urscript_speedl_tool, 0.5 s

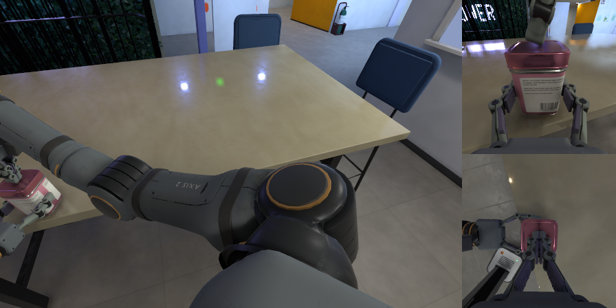R -542 414 340, -34 94 -1, -3 0 100, 0. L -542 502 331, -5 14 99, 100 1 5, 73. Camera 550, 0 70 71, 100 0 0

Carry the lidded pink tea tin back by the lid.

speedl(in_tool([0.000, 0.001, -0.001, 0.00, 0.00, 0.00]), a=5) # right
rq_move(143) # right
speedl(in_tool([0.000, -0.001, 0.001, 0.00, 0.00, 0.00]), a=5) # left
rq_move(102) # left
